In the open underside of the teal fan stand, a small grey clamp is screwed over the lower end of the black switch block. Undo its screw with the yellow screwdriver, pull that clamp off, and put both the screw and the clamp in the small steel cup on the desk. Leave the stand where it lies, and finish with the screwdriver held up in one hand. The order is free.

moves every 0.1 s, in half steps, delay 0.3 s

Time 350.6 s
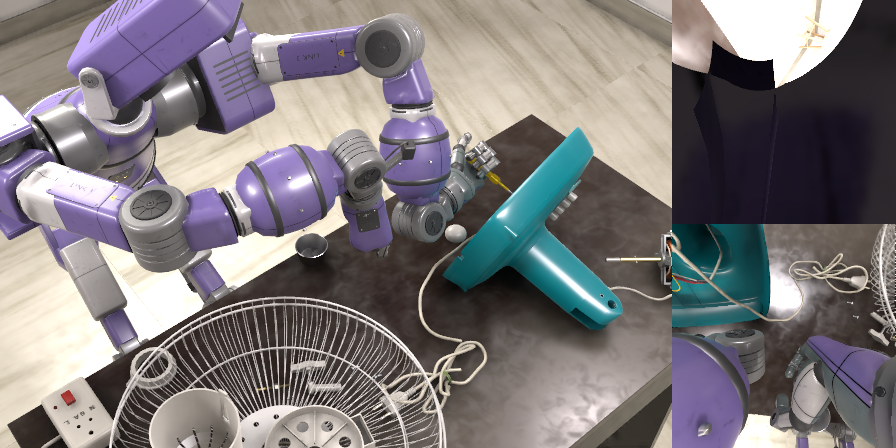C547 R509765495493569572521572434016t517525606i517568607m506544574r490540566e435720452 L566756537573443538484432429000t554400578i523454556m505456552r487458547e517706535

L503502501495498504500
L502500499500500500500
L499498498505502496500
L499498498506502495500
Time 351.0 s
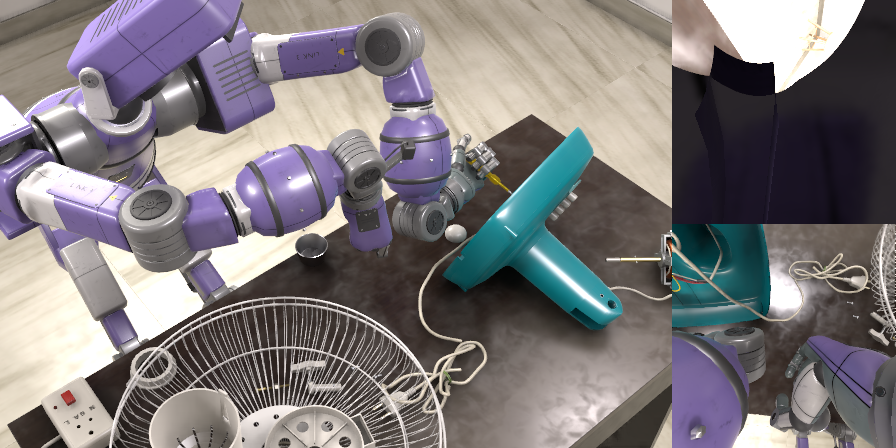C547 R509765495493569572521572434016t517525606i517568607m506544574r490540566e435720452 L566757537574448542487428432000t554400578i523454556m505456552r487458547e517705536

L499498498
hold
hold
hold
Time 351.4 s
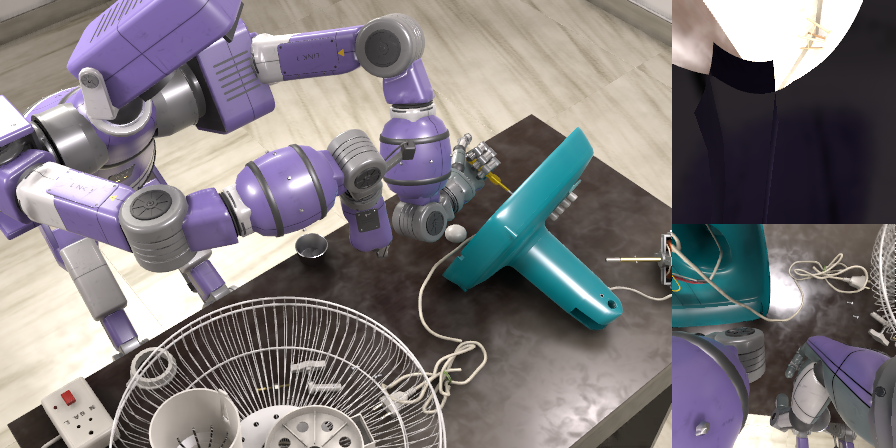C547 R509765495493569572521572434016t517525606i517568607m506544574r490540566e435720452 L566756537573445539485430430000t554400578i523454556m505456552r487458547e517706535

L506502504493500510500
L512502508488498521500
L516504510479496536500
L517508512472494544500e499476569
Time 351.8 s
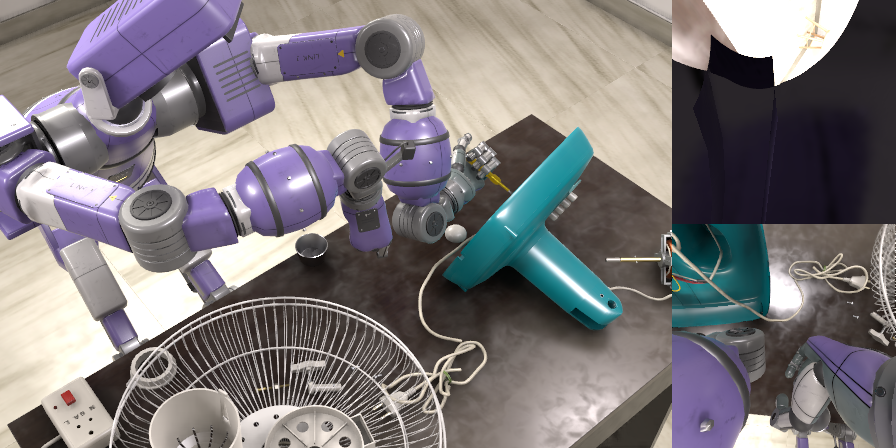C547 R509765495493569572521572434016t517525606i517568607m506544574r490540566e435720452 L567756537576449541488428432000t554400578i523454556m505456552r487458547e517705536

L515512513468490546500
L510516513466486545500
L501518511464482541500
L495522509461478536500
